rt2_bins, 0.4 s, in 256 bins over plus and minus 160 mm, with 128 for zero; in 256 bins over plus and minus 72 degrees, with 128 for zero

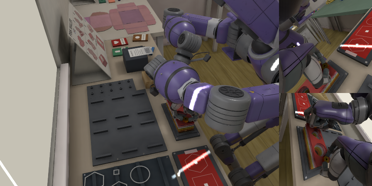R 418 -71 53, 10 -9 -99, 70 71 0, 8, tips 18 31 106, 18 63 108, 7 45 64, -10 43 56. L 415 64 52, 5 7 -100, 91 -41 2, 8, tips 18 -31 106, 18 -63 108, 6 -46 63, -10 -43 56. Base. Camera 666 669 717, -12 -77 -63, -98 21 -7

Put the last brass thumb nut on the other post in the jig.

0 127 129 127 130 131 188 220 128 126 127 128 131 128 128 128 128 128 128 128 128 128 127 127 129 188 220 128 130 128 128 125 128 128 128 128 128 128 128 128 128 128
